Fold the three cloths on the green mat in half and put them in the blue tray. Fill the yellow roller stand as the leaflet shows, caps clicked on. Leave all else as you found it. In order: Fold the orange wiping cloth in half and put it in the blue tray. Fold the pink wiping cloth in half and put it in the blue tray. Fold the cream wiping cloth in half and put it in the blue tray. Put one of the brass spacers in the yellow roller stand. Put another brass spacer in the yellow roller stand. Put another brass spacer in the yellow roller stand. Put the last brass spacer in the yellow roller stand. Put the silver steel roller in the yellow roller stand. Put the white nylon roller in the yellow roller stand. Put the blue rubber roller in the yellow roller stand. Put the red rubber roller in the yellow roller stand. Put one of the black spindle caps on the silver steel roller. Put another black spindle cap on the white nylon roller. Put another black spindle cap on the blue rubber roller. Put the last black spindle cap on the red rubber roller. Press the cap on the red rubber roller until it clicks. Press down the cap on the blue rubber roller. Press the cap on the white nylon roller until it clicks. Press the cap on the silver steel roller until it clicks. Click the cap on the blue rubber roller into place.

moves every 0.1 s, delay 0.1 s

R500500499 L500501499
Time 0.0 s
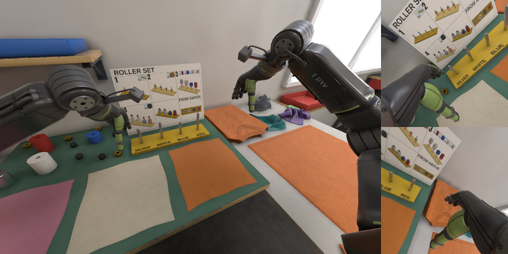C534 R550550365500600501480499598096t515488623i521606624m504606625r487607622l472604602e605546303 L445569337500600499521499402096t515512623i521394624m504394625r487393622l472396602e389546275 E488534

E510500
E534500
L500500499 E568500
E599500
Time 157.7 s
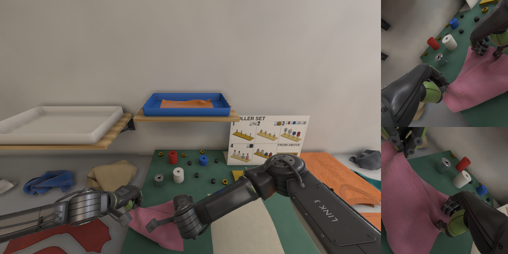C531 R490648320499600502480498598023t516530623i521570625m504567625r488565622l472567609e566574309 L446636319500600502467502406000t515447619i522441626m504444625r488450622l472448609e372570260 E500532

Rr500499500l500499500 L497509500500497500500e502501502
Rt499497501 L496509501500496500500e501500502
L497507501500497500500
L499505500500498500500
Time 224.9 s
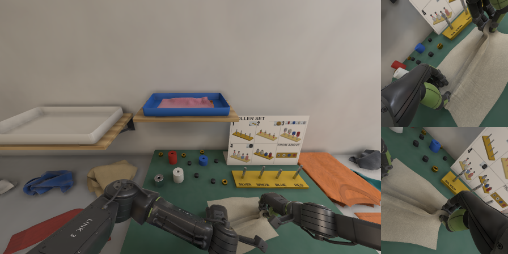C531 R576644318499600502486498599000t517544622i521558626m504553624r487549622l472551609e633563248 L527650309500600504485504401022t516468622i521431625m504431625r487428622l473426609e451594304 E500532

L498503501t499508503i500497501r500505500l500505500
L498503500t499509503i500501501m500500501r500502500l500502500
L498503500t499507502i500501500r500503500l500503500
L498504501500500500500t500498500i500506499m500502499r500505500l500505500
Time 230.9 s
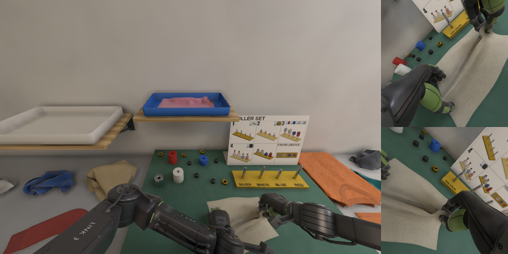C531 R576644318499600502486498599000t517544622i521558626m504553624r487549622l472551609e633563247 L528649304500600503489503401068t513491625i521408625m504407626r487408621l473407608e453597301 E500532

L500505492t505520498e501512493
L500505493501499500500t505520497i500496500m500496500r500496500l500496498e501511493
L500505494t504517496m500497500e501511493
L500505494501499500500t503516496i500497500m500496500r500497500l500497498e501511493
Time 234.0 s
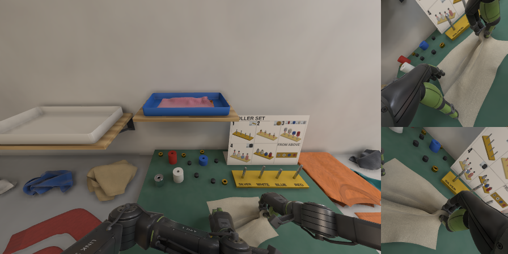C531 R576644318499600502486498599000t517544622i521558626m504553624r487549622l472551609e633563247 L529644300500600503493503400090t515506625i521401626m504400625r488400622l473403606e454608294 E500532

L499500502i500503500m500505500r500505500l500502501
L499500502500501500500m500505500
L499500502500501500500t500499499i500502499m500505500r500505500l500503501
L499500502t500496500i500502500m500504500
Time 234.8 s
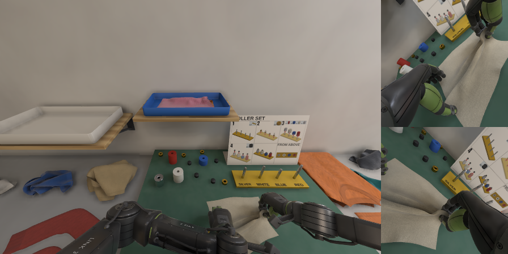C531 R576644318499600502486498599000t517544622i521558626m504553624r487549622l472551609e633563247 L528644303500600504490503401073t515498625i521409626m504411625r488411622l473409608e452607295 E500532

L499500502500501500500t500496500i500504500m500505500r500505500l500505500
L499500502500501500500t500496500i500504500
L498501502t500496500i500504500m500505500r500505500l499504500
L498501502500501500500t500496500i500504500
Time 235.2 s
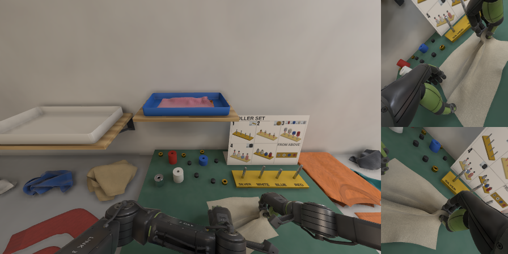C531 R576644318499600502486498599000t517544622i521558626m504553624r487549622l472551609e633563247 L528643304500600504489504401063t515493625i521414626m504417625r488416622l473415609e452607295 E500532

L498500502t500496500i500504500m500505500r500505500l500504500
L499500502500501500500t500496500i500504500l500503500
L499501502t500496500i500505500
Lt500496500i500505500
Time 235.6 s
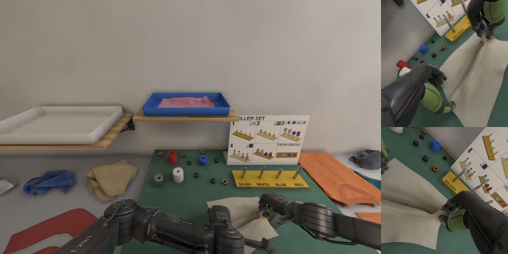C531 R576644318499600502486498599000t517544622i521558626m504553624r487549622l472551609e633563247 L528643305499600504487504401053t515488625i521419626m504422625r488422622l472420609e451606296 E500532

L499500500i500501500m500501500
Lt500489499i500505499m500503499
Lt499500500i500501500m500501500
Lt500501500m500499500
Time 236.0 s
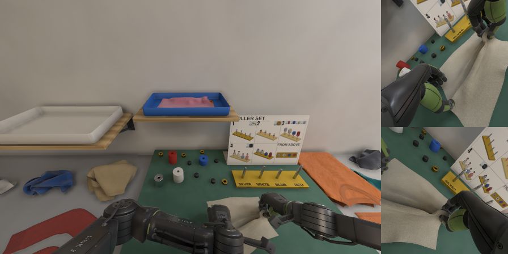C531 R576644318499600502486498599000t517544622i521558626m504553624r487549622l472551609e633563247 L528643305499600504487504401042t515481624i521424625m504424625r488422622l472420609e451606296 E500532

L499503499t500503500
L499505499
L499506499e498499501
L499507499
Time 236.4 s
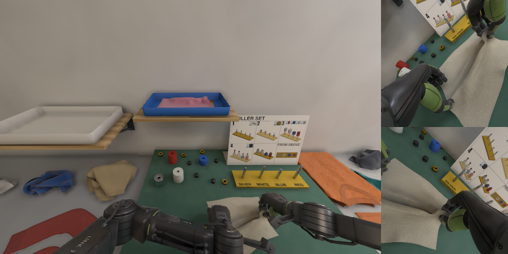C531 R576644318499600502486498599000t517544622i521558626m504553624r487549622l472551609e633563247 L528645305500600504487504401046t515484624i521423626m504422625r488422622l472420609e451606295 E500532

L499508499
L499508499
L499507498
L499507498
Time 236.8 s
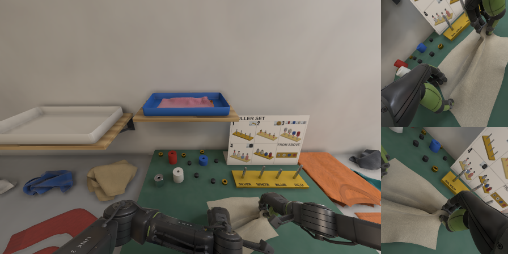C531 R576644318499600502486498599000t517544622i521558626m504553624r487549622l472551609e633563248 L528648305500600504487504401046t515484624i521423626m504422625r488422622l472420609e450607295 E500532

L499506499
L499505500
hold
L498504500501500500500
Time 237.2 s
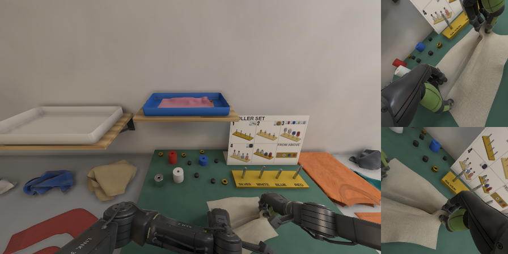C531 R576644319499600502486498599000t517544622i521558626m504553624r487549622l472551609e633563248 L528649305500600504487504401046t515484624i521423626m504422625r488422622l472420609e450608295 E500532

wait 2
L498505499t501502501i500498500m500499500r500499500l500499500
L498505499500500500500t501504501i500497500m500497500r500497500l500497500
L498505498t501505501
Lt501507501i500497500m500497500r500497500l500497500
L498505497t501508500
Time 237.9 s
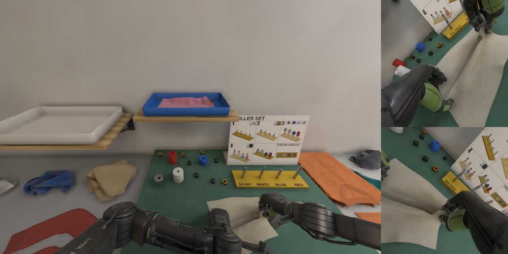C531 R576644318499600502486498599000t517544622i521558626m504553624r487549622l472551609e633563248 L528649305500600504487504401049t515483624i521420626m504419625r488419622l472417609e450608294 E500532

L498505497500500500500t501511500i500497500m500497500r500497500l501498500
L498505496t501512500l500498500
Lt501515500i500497500m500497500r500497500l500497500
Lt501517500
L499505495499501500500t501518500i500498500
Lt501518499
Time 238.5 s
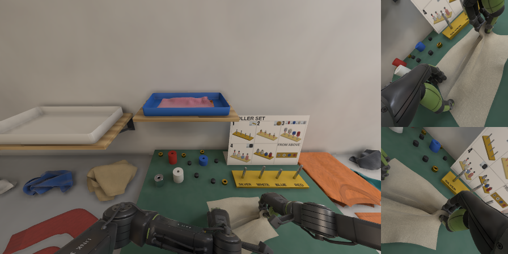C531 R576644318499600502486498599000t517544622i521558626m504553624r487549622l472551609e633563247 L528649304500600503487503401056t515486624i521416626m504415625r488415622l472412609e450608294 E500532

Lt501517499
L498505496t501516499
hold
hold
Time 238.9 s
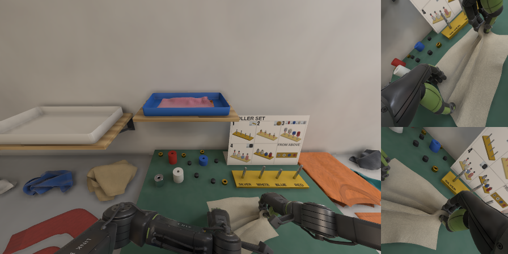C531 R576644318499600502486498599000t517544622i521558626m504553624r487549622l472551609e633563247 L528649304500600502487502401063t515493625i521415626m504415625r488415622l472412609e450608294 E500532

hold
L498503497t501510498
L498500497
L499495499t500505499
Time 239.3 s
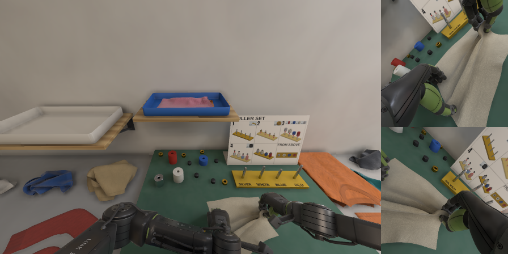C531 R576644318499600502486498599000t517544622i521558626m504553624r487549622l472551609e633563247 L528649304500600502486502401072t516502623i521415626m504415625r488415622l472412609e450608294 E500532

L499491500t499495501
L499492501t499490501
L499495501t499490501
hold
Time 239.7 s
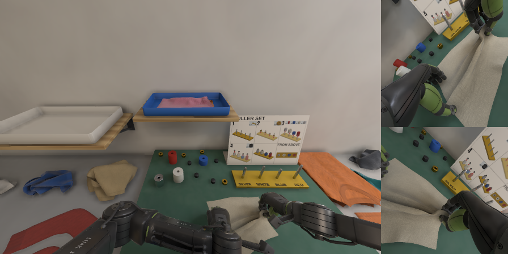C531 R576644318499600502486498599000t517544622i521558626m504553624r487549622l472551609e633563247 L528646304500600502486502401064t515494624i521415626m504415625r488415622l472412609e450607295 E500532

hold
Lt500499500
hold
Lr500501500l500502500
L499500501t500494500i500503500m500502500
L499500502501500500500t500496500i500504500m500503500r500503500l500503500
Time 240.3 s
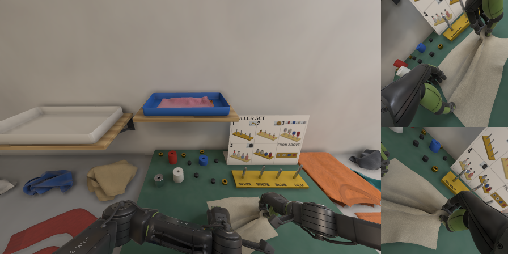C531 R576644318499600502486498599000t517544622i521558626m504553624r487549622l472551609e633563248 L528645304500600502486502401060t515490624i521415626m504416625r488415622l472414609e450607295 E500532

L499501502t501489500i500505500m500503500
L499501502t500498500m500504500r500504500l500503500
L499500502t500493499i500504499
L499500502t499501500i500503500m500503500r500504500l500503500
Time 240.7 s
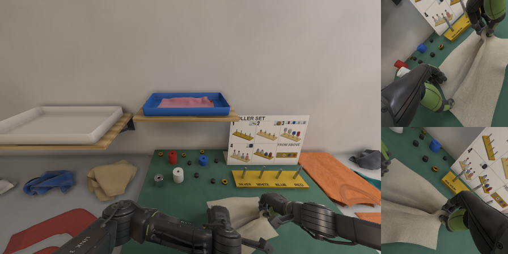C531 R576644318499600502486498599000t517544622i521558626m504553624r487549622l472551609e633563248 L528645306500600503486503401048t515483624i521421625m504420625r488419622l472418609e450607295 E500532

L499501502501500500500t500496500i500503500m500501500
L499501502t500501500m500503500r500503500l500503500
L499500502t500494500i500503500m500502500
L499500502t500501500i500501500m500502500e500496503
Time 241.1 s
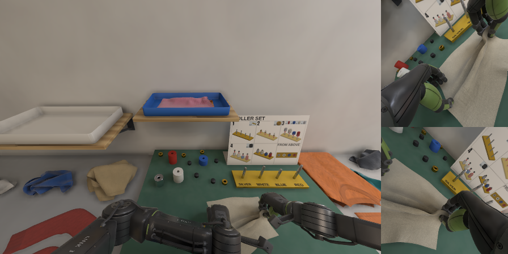C531 R576644318499600502486498599000t517544622i521558626m504553624r487549622l472551609e633563248 L528645307500600504486504401042t515481624i521424625m504423625r488423622l472421609e450607295 E500532

hold
hold
L499500500
hold
hold
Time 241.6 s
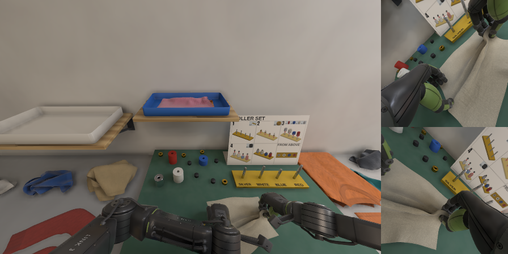C531 R576644318499600502486498599000t517544622i521558626m504553624r487549622l472551609e633563248 L528645307500600504486504401043t515482624i521425625m504424625r488423622l472421609e450606296 E500532

L499502499
L499504499
L499505498
L499505498
L499506498
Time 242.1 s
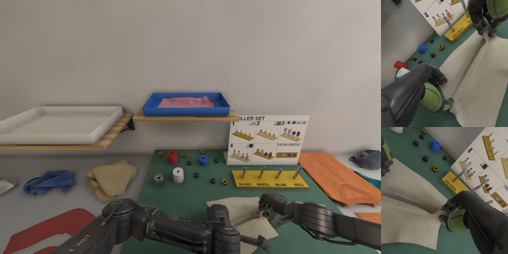C531 R576644318499600502486498599000t517544622i521558626m504553624r487549622l472551609e633563248 L528647307500600504486504401043t515482624i521425625m504424625r488423622l472421609e450606296 E500532

L499506497
L499506497
L499506496
L499505496
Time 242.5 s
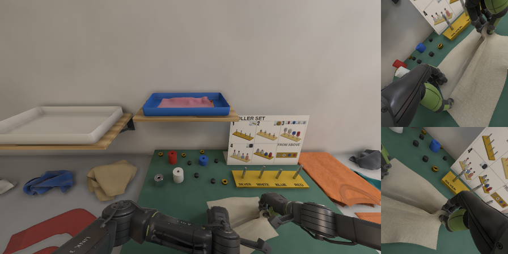C531 R576644318499600502486498599000t517544622i521558626m504553624r487549622l472551609e633563248 L528649306500600504486504401043t515482624i521425625m504424625r488423622l472421609e449607295 E500532

L499504497
L499504498
Lt501503501
Lt501504501
hold
Lt501505501
L498500499501500500500
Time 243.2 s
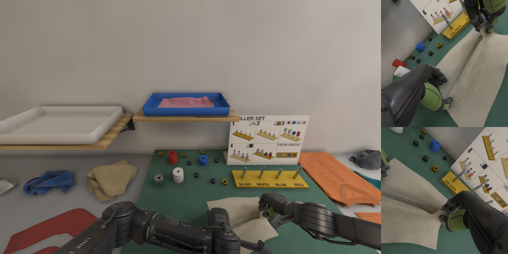C531 R576644318499600502486498599000t517544622i521558626m504553624r487549622l472551609e633563248 L528649306500600504486504401041t514480624i521425625m504424625r488423622l472421609e450608295 E500532

L498496499t501506501
L498491500t501505500
L499488501502500500500t500500499
L498490502t500498499
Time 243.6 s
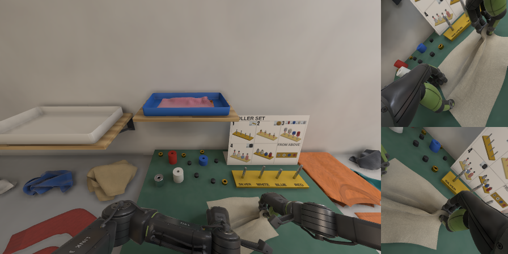C531 R576644318499600502486498599000t517544622i521558626m504553624r487549622l472551609e633563248 L527646306500600505486505401046t516485625i521425625m504424625r488423622l472421609e450607295 E500532

L498493502502500500500
L498497503503500500500t500498500
L497499505504500500500
L496500507505500500500
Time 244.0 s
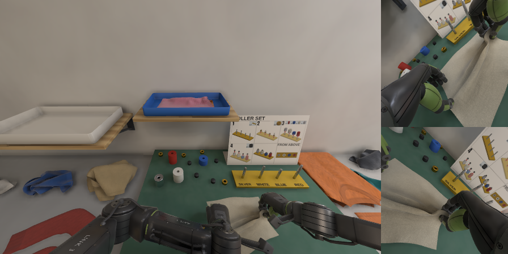C531 R576644318499600502486498599000t517544622i521558626m504553624r487549622l472551609e633563248 L527643308500600510486509401043t516482624i521425625m504424625r488423622l472421609e449606296 E500532

L497501507505500500500
L497501506505500499500t499500500e498496503
L497501504504500499500
L498502502
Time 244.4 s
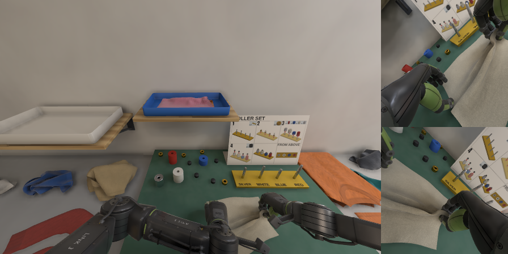C531 R576643318499600502486498599000t517544622i521558626m504553624r487549622l472551609e633563247 L526643311500599517487516402043t515482624i521425625m504424625r488423622l472421609e448604297 E500532

L499504500501500500500
L499509499
L499512499
L499512499
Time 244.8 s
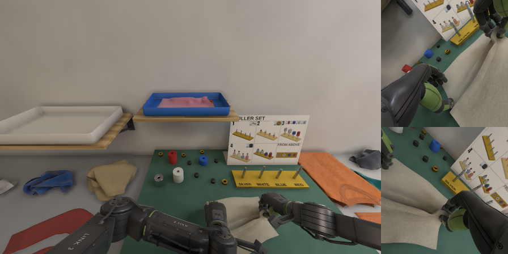C531 R576643318499600502486498599000t517544622i521558626m504553624r487549622l472551609e633563247 L526647311500598517487517402043t515482624i521425625m504424625r488423622l472421609e448606296 E500532

L499509499
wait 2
L499504500t501502501
hold
Lt502502501
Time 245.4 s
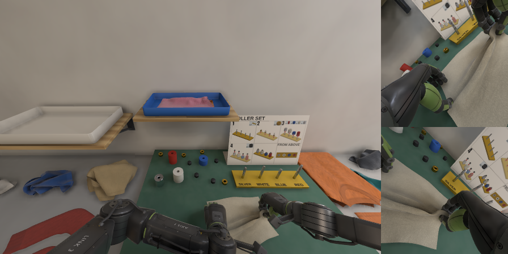C531 R577643319499600502486498599000t517544622i521558626m504553624r487549622l472551609e633563248 L526648311501599517486517402042t514481624i521425625m504424625r488423622l472421609e448606296 E500532

R499498499
R499496499
R499494500
R499493499 Lt503503500
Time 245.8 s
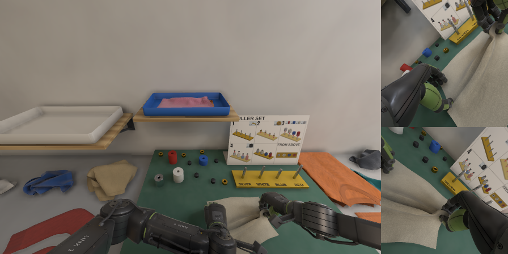C531 R576642318499600502486498599000t517544622i521558626m504553624r487549622l472551609e633563247 L526648311501599517486517402042t514481624i521425625m504424625r488423622l472421609e448606296 E500532

R500492499
R500491499
R500491499 Lt503503501
R500492499
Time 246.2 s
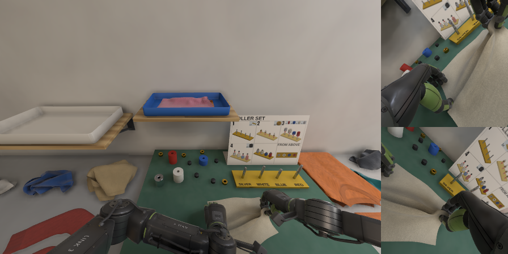C531 R576638318499600502486498599000t517544622i521558626m504553624r487549622l472551609e633562245 L526648311501599517486517402042t514482624i521425625m504424625r488423622l472421609e448606296 E500532

R500492500
R500492500 Lt503503501
R500492500
R500492499
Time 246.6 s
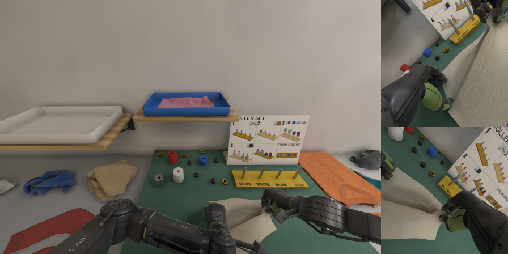C531 R576634318499600502486498599000t517544622i521558626m504553624r487549622l472551609e634561243 L526648311501599517486517402042t515481625i521425625m504424625r488423622l472421609e448606296 E500532

R500493500 Lt503504500
R501496500
R501498500
hold
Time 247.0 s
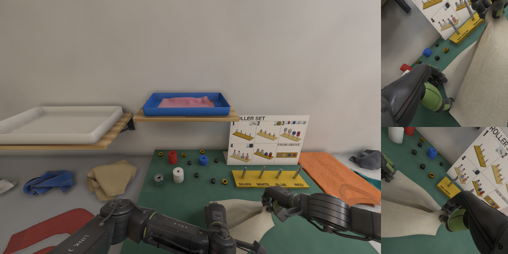C531 R576632317499600502486498599000t517544622i521558626m504553624r487549622l472551609e634561242 L526648311501599517486517402042t516481624i521425625m504424625r488423622l472421609e448606296 E500532

Lt501504501
hold
R501500501 Lt500505501
R500498501500500498500
R499495501500500497500
R497493500501501496500 Lt500505500
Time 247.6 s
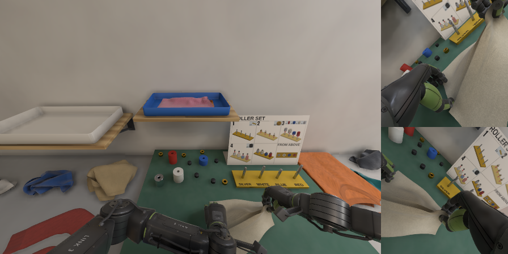C531 R576631318501600502486498599000t517544622i521558626m504553624r487549622l472551609e634561243 L526648311501599517487517402042t516481625i521425625m504424625r488423622l472421609e448606296 E500532

R496491500501501495500 Lt499505500
R496490500500500494500
R496490500500500494500 Lt499506501
R495491501500500494500
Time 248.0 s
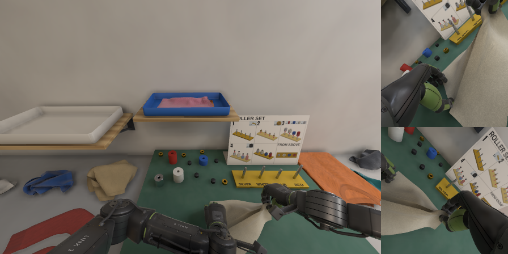C531 R574627317508600502486499599000t517544622i521558626m504553624r487549622l472551609e633561247 L526648311501599517487517402042t516482624i521425625m504424625r488423622l472421609e448606296 E500532

R495491501500500495500
R495490500500500495500 Lt498506500
R494490500500501494500e497494515
R493491500500501494500e495494517 Le499498499
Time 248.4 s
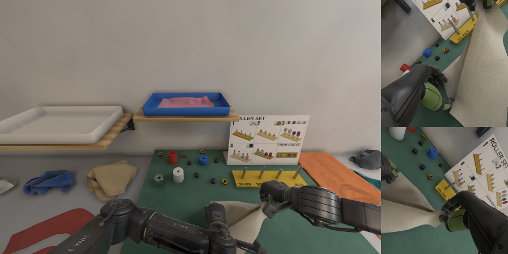C531 R572623317516599502486500599000t517544622i521558626m504553624r487549622l472551609e632560253 L526648311501599517487517402043t516482624i521425625m504424625r488423622l472421609e448606296 E500532

R493491500501500495500e496496516
R493491499500500494500
R492491499500500494500 Lt497505500
R493493499500500496500
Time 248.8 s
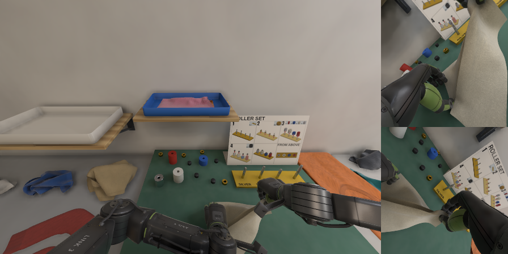C531 R569619317524597502487501599000t517544622i521558626m504553624r487549622l472551609e629558260 L526648311501599517487517402043t516482624i521425625m504424625r488423622l472421609e448606296 E500532

R495495499500500497500 Lt497505501
Lt496505501
hold
Lt496505500
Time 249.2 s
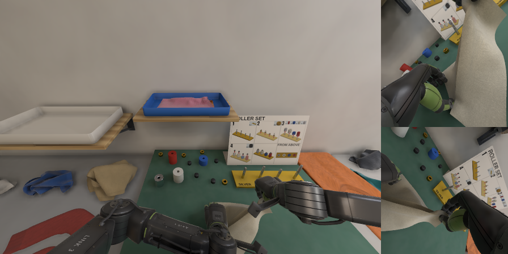C531 R568618317527596502487502599000t517544622i521558626m504553624r487549622l472551609e628557262 L526648311501599517487517402043t516482625i521425625m504424625r488423622l472421609e448606296 E500532

hold
hold
hold
hold
R500499498501500501500 Lt496504500
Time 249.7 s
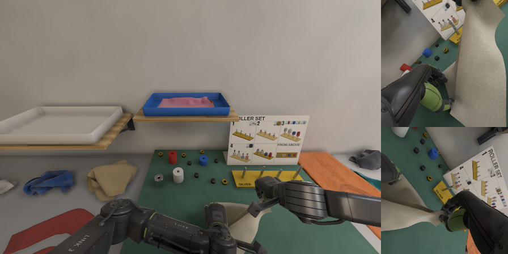C531 R568618316527596502487502599000t517544622i521558626m504553624r487549622l472551609e628557262 L526648311501599517487517402043t516483624i521425625m504424625r488423622l472421609e448606296 E500532

R500500495501500503500 L497505499t495504500
R501500493500501505500
R501500492500500505500
R501500494500500504500
